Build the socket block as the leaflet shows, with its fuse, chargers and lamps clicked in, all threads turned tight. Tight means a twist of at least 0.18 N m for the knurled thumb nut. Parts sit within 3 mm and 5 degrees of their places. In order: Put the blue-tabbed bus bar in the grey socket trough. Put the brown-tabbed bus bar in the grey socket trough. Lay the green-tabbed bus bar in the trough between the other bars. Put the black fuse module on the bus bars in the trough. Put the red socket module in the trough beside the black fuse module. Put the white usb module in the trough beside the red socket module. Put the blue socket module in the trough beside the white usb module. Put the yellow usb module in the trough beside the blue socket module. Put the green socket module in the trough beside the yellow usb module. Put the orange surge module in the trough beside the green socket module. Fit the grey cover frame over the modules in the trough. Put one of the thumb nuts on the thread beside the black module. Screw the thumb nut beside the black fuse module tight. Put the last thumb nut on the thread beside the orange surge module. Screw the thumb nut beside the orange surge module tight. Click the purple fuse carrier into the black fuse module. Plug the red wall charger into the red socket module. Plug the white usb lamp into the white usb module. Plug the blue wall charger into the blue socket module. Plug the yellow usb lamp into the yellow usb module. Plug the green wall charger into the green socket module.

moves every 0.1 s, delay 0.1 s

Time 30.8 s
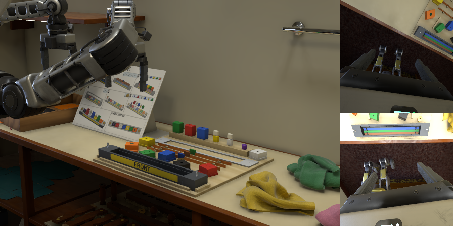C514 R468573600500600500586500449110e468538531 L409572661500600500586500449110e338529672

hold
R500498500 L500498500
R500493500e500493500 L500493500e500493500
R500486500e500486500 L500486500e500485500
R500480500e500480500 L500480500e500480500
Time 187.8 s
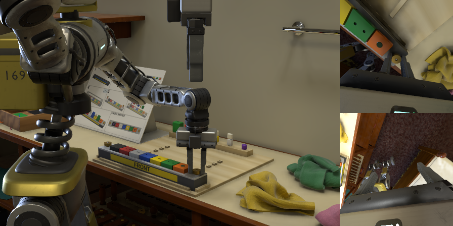C514 R509539458500600500499500400110e450504423 L519634593500600500596500471024e475583650

L500500500500560500500
L500500500500560500500
L500500500500560500500e508486506
L500500500500560500500
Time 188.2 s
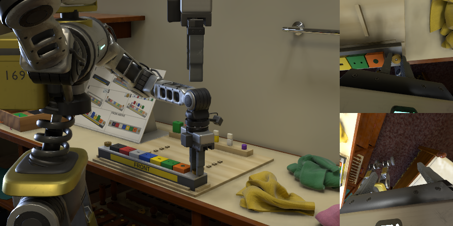C514 R509539458500600500499500400110e450503423 L519634593500600500537500407024e478578653

L500500500500559500500
L500500501500559500500
L500500501500560500500
L500500501500560500500
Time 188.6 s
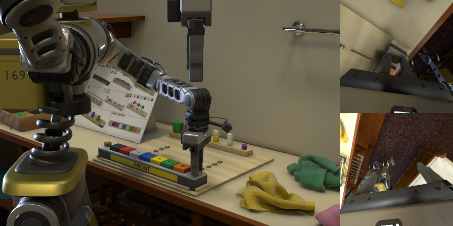C514 R509539458500600500499500400110e450503423 L519634593500600500450500413024e481573654

L500500501500560500500
L500500501500560499500e506488503
L500500501500559499500
L500500502501559499500
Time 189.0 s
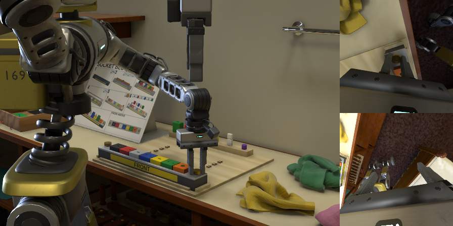C514 R509539458500600500499500400110e450503423 L519634593500600499400500496024e484568655

L500500502501560499500
L501500502501560499500
L501500501501560500500
L501500501500560499500
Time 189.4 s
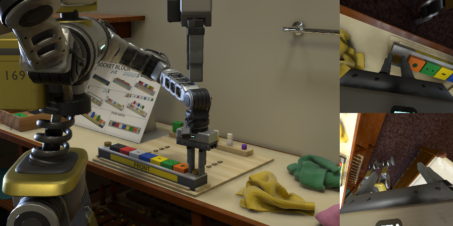C514 R509539458500600500499500400110e450503423 L519634593500600500427500568024e485565656

L501500501500559499500
L501500501500559499500
L501500501500556499500e506489500
L501500501500535499500
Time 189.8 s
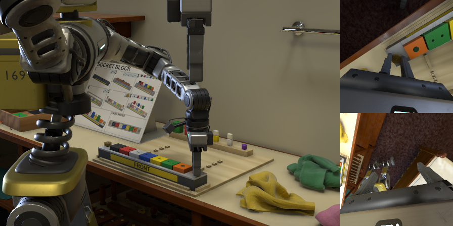C514 R509539458500600500499500400110e450503423 L519634593500600500506500600024e487562656

L501500501500513500500
hold
hold
L501500500501478500510
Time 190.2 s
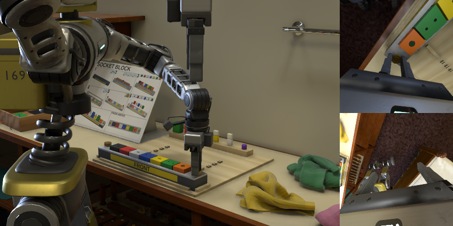C514 R509539458500600500499500400110e450503423 L519634593500600499528501596024e488560656

L501500500501456500509
L501500500500449500500
L500500500500449500500
L500500500500449500500
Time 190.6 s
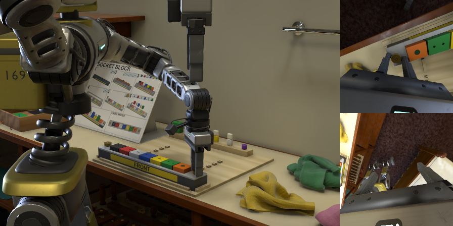C514 R509539458500600500499500400110e450503423 L519634593500600500468500595033e487562656

L500500500500449500500
L500500499500449500500
L500500499500449500500
L500500500500449500500
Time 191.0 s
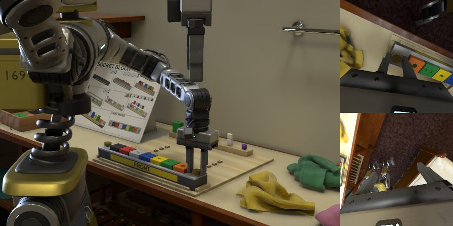C514 R509539458500600500499500400110e450503423 L519634593500600500411500546033e485566656

L500500501500449500500
L500500500500449500500e497505499
L500500500500449500500
L500500500500449500500
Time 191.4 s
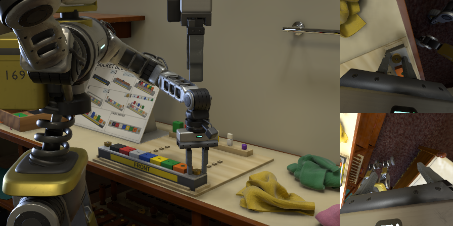C514 R509538458500600500499500400110e450503423 L519634593500600500404500471033e483569655

L500500500500449500500
L500500500500449500500
L500500500500449500500
L500500500500449500500
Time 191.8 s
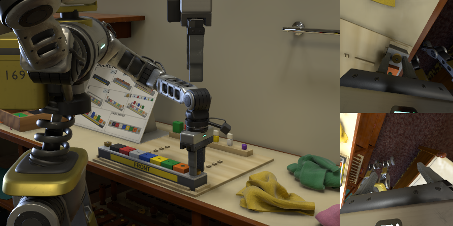C514 R509539458500600500499500400110e450503423 L519634593500600500451500413033e481572655

L500500500500456500484e497505498
L500500500500492500500
L500500500500531500500
L500500500500550500500
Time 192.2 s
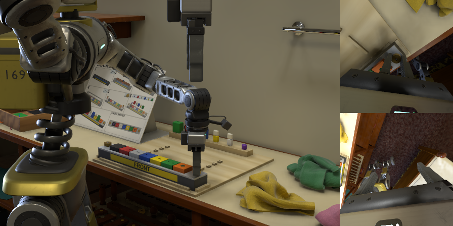C514 R509539458500600500499500400110e450503423 L519634593500600500473500404023e480573654

L500500500500554500500
L500500500500554500504
L500500500500553500500
L500500500500553500500
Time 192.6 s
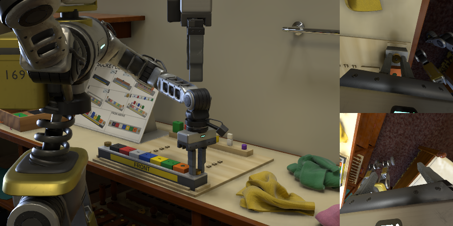C514 R509539458500600500499500400110e450503423 L519634593500600500412500453023e482570655

L500500500500553500500
L500500500500553500500
L500500500500553500500e506490502
L500500500500554500500
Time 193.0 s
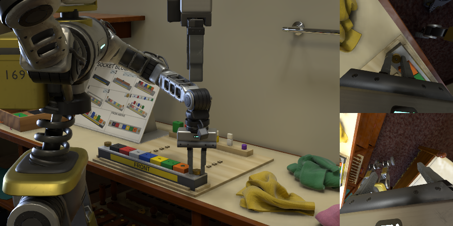C514 R509539458500600500499500400110e450503423 L519634593500600500402500520023e484568655

L500500500500554499500
L500500500500555499500
L500500500500553500490
L500500500500540500490
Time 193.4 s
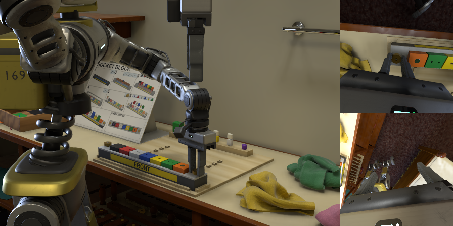C514 R509539458500600500499500400110e450503423 L519634593500600500454500589025e486563656

L500500500500526500500
L500500500500519500500
L500500500500518500500
L500500500500519500500
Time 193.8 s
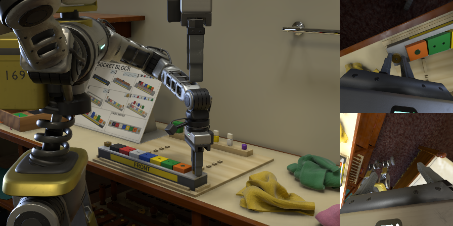C514 R509539458500600500499500400110e450503423 L519634593500600500484500599024e487562656

L500500500500495500500
hold
hold
hold
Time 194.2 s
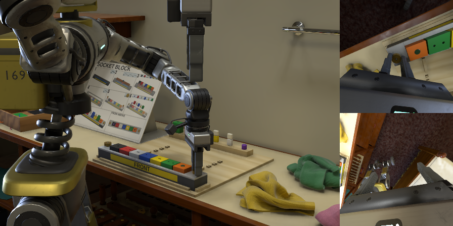C514 R509539458500600500499500400110e450503423 L519634593500600500480500598024e487563656

L500500500500500500504
L500500500500503500500
L500500500500511500500
L500500500500517500500
L500500500500519500500
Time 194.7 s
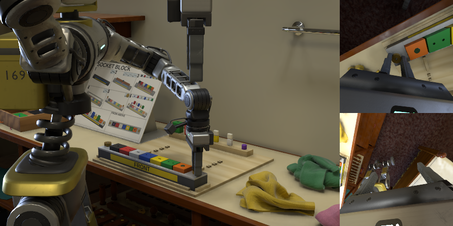C514 R509539458500600500499500400110e450503423 L519634593500600500492500600025e487562656

L500500500500517500500
L500500500500510500500
L500500500500504500490
hold
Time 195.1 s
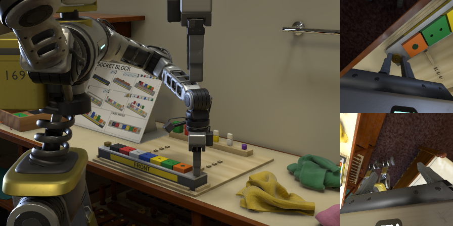C514 R509539458500600500499500400110e450503423 L519634593500600500507500600025e487562656

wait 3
L500500500500500500510
L500500500500500500508
hold
hold
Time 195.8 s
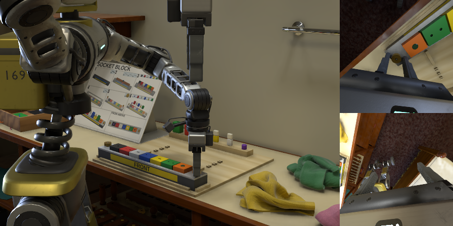C514 R509539458500600500499500400110e450503423 L519634593500600500507500600033e487562656

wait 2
L500500500500481500500
L500500500500462500500
L500500500500454500500
L500500500500453500500
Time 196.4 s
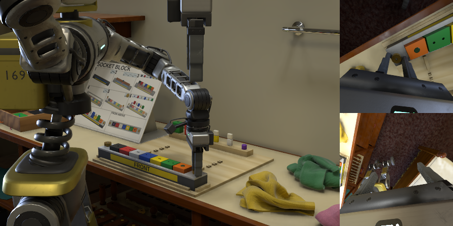C514 R509539458500600500499500400110e450503423 L519634593500600500480500598033e487563656

L500500500500454500500
L500500500500454500500
L500500500500454500500e498503500
L500500500500453500500
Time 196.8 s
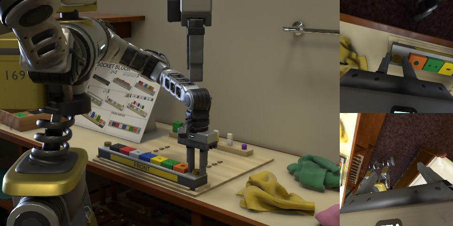C514 R509539458500600500499500400110e450503423 L519634593500600500421500562033e485566656

L500500500500453500500
L500500500500454500500
L499500500500454501500
L500500500500460500484
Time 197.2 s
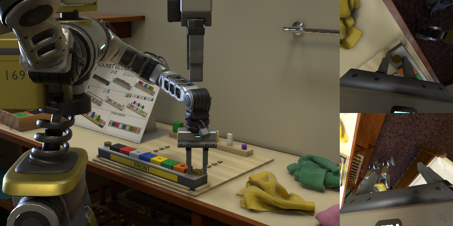C514 R509539458500600500499500400110e450503423 L519634593500600500401500488033e483569655

L500500500500495500500
L500500500500533500500
L500500500500551500500
L500500500500555500500
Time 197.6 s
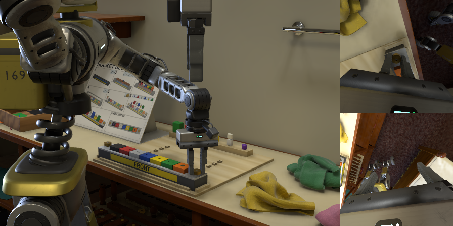C514 R509539458500600500499500400110e450503423 L519634593500600500401500486025e483569655

L500500500500556500500
L500500500500556500500
L500500500500555500500e506489502
L500500500500555500500
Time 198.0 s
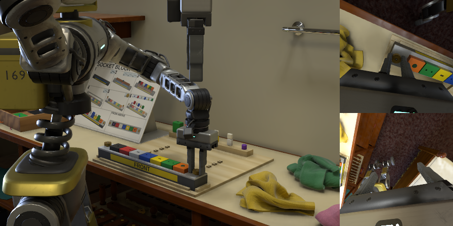C514 R509539458500600500499500400110e450504423 L519634593500600500429500571025e486565656

L500500500500555500500
L500500500500555500500
L500500500499555499500
L500500500500552500500
